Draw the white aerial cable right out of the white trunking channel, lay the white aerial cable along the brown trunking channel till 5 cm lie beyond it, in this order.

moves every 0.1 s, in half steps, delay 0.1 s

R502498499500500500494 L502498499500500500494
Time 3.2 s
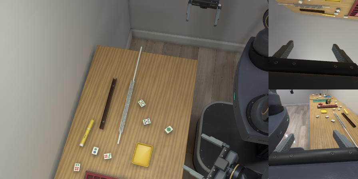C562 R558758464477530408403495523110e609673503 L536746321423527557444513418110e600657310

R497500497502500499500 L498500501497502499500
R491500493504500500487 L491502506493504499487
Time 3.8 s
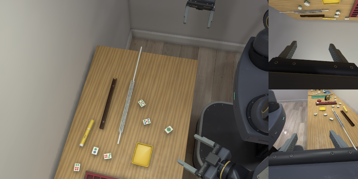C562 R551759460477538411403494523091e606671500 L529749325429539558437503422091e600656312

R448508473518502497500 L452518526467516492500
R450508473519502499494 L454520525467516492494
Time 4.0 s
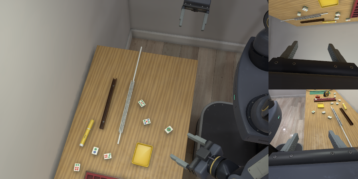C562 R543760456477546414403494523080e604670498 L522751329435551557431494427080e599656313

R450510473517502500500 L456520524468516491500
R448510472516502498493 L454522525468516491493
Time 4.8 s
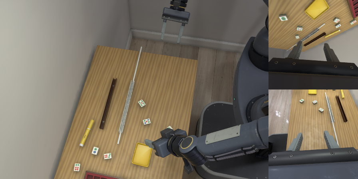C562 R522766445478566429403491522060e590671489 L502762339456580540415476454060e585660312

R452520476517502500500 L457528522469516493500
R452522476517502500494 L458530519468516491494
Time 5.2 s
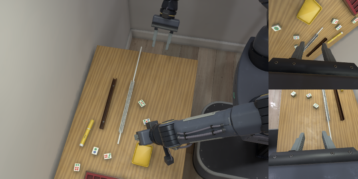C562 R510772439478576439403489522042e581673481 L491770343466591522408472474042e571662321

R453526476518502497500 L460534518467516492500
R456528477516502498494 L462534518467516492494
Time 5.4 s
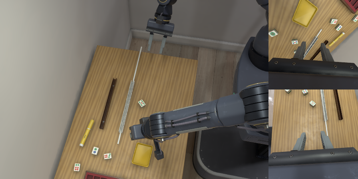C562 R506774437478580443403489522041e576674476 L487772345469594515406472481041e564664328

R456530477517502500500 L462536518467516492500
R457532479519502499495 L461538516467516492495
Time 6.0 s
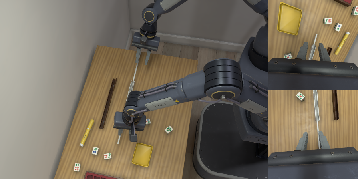C562 R491786431480589460403487521030e563682459 L475785350478596485402479508030e547677352

R472532485514502498500 L476532510474512493500
R478526489511502500500 L481528506481510495500
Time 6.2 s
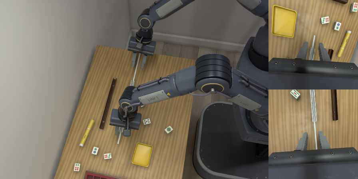C562 R488789429480592465403487521030e560686454 L472789351480595476403484515030e543682358

R486518493509500501500 L487520505486508497500
R492512497 L493512503491504499500
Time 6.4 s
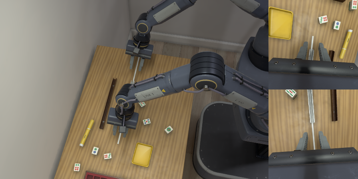C562 R486792428480593468403486520030e559688451 L470792351481594471403486519030e541686361

R497504499502500499500 L499504503496502500500
R500500500
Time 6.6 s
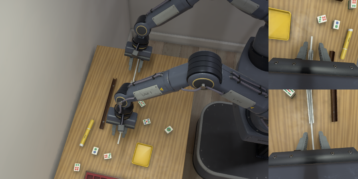C562 R485793428481593469403487520030e558689450 L469793352481593470403487520030e541687362

R502498499
hold
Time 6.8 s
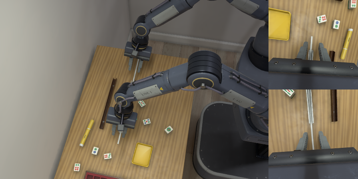C562 R485793428481593469403487520030e558689450 L469793352481593470403487520030e541687362

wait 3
R504496500
hold
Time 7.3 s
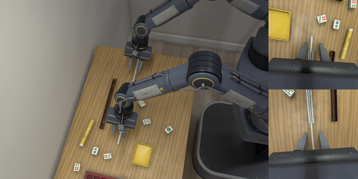C562 R485792428481593469403487520030e558689450 L469793352481593470403487520030e541687362

hold
hold
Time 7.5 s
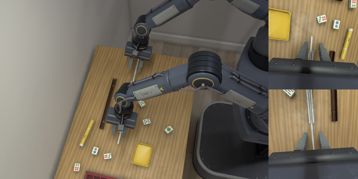C562 R486792428481593469403487520030e558688450 L470793352481593470403487520030e541687362

R500518500501500502493 L503516501500500500493
R501538502501500502490 L501534502498500501490
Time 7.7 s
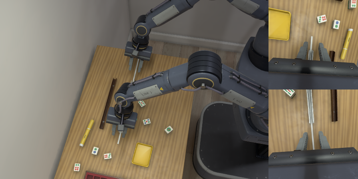C562 R485794428480593469403486520030e558689450 L470794352481593470403487520030e540687362

R501546502 L500546500
R501544502 L500542500
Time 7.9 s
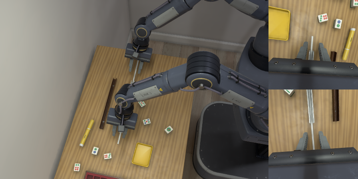C562 R485798428480593470403486520030e556692450 L469798352481593469403487520030e539691364

R502532499 L502532499
R504520499 L500520500
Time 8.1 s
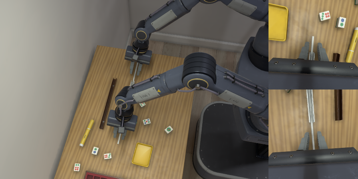C562 R485802428480593469403486520020e555695451 L469802352481593469403487520020e537693365

hold
R503504501 L503502501
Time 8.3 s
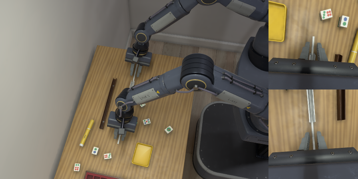C562 R485803428480593469403486520020e555695451 L469804352481593469403487520020e537694365

hold
R503504501500500500480 L503502501500500500480
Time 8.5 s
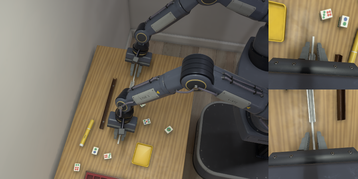C562 R485803428480593469403486520020e555696451 L469804352481593469403487520020e537694365

hold
hold
hold
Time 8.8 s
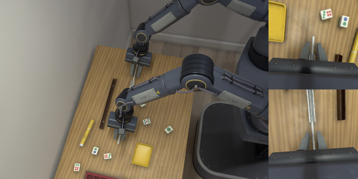C562 R485804428480593469403486520006e555696451 L470804352481593469403487520011e537694365

hold
hold
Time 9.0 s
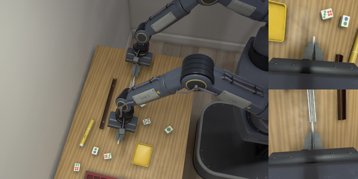C562 R485804428480593469403486520006e555696451 L469804352481593469403487520006e537694365

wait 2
R501496502 L500494500
R501486502 L500484500e502492488
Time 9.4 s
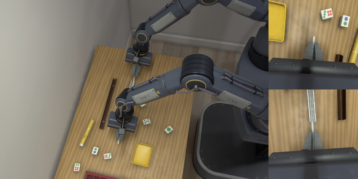C562 R485804428480593469403486520006e555696451 L469804352481593469403487520006e537694365

R501472502 L500472500
R498462501 L497462499
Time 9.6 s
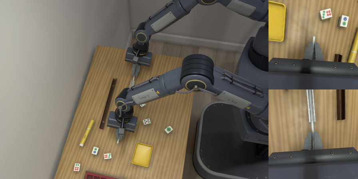C562 R485802428480593469403486520006e555694451 L469802352481593469403487520006e537692363

R484460504 L486460502
R467464505 L467464505501500502500
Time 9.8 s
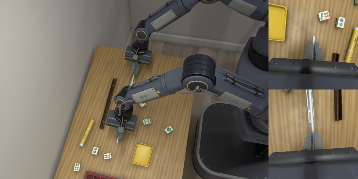C562 R484798428480593469403486520006e556693450 L468798352481593469403487520006e538691362

R451478507501500502500 L451478507
R439488509 L439490509501500502500
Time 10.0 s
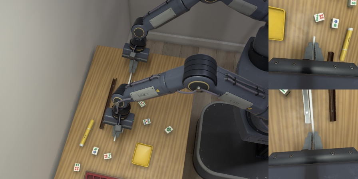C562 R480795429480593469403486520006e555695450 L464795353480593470403486520006e537693362

R437502510501500502500 L439502509
R445510509501500504500 L445510507499500503500
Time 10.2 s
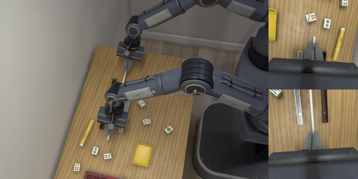C562 R473794430480593470403485520006e552701449 L457794354480593470403486520006e534699362

R460516508 L457516506500500504500
R472516505 L472516505
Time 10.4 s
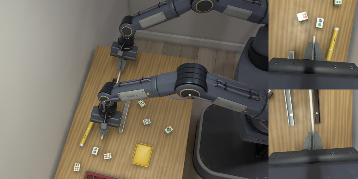C562 R467796431479593470403484520006e550707449 L451796355480593470403485520006e532705362

R486510503 L487508501
L498502501
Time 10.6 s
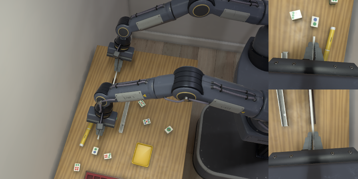C562 R464798431478593470403484520006e549711449 L448798355479593470403484520006e531708362

L502498499
hold
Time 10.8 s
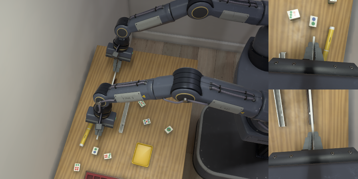C562 R464798431478593470403484520006e549711449 L448798355478593470403484520006e531708362

R503500501 L502500499
R503506501 L504504499
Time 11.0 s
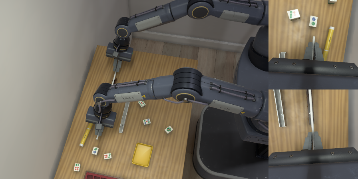C562 R464798431478593470403484520006e549711449 L448798355478593470403484520006e531708362

R504512499 L503510497
R504518499 L503518497
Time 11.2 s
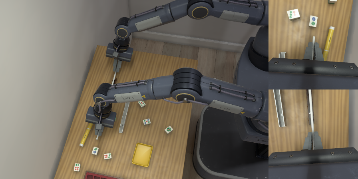C562 R464799431478593470403484520006e549712449 L448799355478593470403484520006e531709362

R503520501 L502522499
R503518501 L502518499
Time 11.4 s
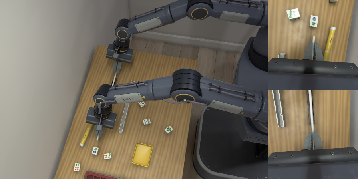C562 R464802431478593470403484520006e548714449 L448802355478593470403484520006e530711362

R503512501 L502510499
hold
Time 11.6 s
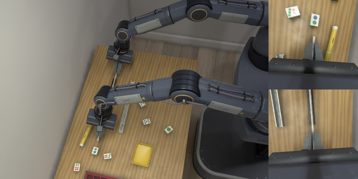C562 R464803431478593470403484520006e548715449 L448803355478593470403484520006e530712362

hold
hold
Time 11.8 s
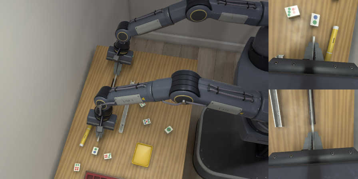C562 R464803431478593470403484520006e548715449 L448803355478593470403484520006e530712362

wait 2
R503498501500500500510 L504498499500500500510
R503498501500500500507 L504498499500500500507
hold
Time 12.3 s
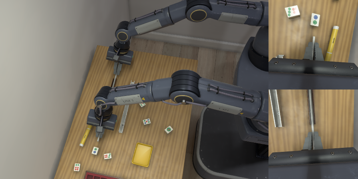C562 R464803431478593470403484520006e548715449 L448803354478593470403484520010e530711362

hold
hold
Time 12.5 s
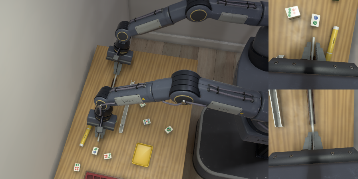C562 R464803431478593470403484520013e548715449 L448803354478593470403484520013e530712362

hold
R504492499 L503492501
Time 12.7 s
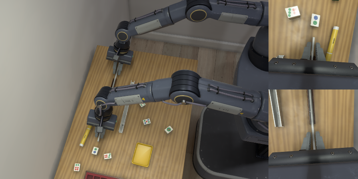C562 R464803431478593470403484520013e548715449 L448803354478593470403484520013e530712362

R504480500 L503480501
R506460500 L507460501
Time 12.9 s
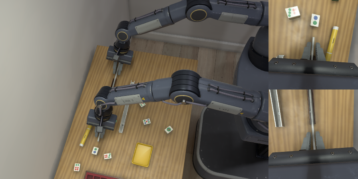C562 R464802431478593470403484520013e548714449 L448802354478593470403484520013e530710362

R514438497 L513438499
R524422495500500500529 L522422495500500500529
